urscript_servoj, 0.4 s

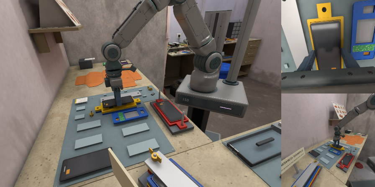R joints 44 31 4 102 -2 48 4, 443 -337 44, 0 0 -100, 69 72 0, 66. Torso joints 419. Base. Camera 879 37 371, -77 -43 -47, -47 88 -4
servoj([0.7749, 0.5328, 0.0669, 1.7762, -0.0415, 0.8338, 0.0717])
rq_move(103)
set_torso([0.419])
set_base([0.000, 0.000, 0.0000])

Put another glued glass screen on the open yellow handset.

servoj([0.7729, 0.5415, 0.0654, 1.7792, -0.0426, 0.8216, 0.0736])
rq_move(117)
set_base([0.000, 0.000, -0.0003])
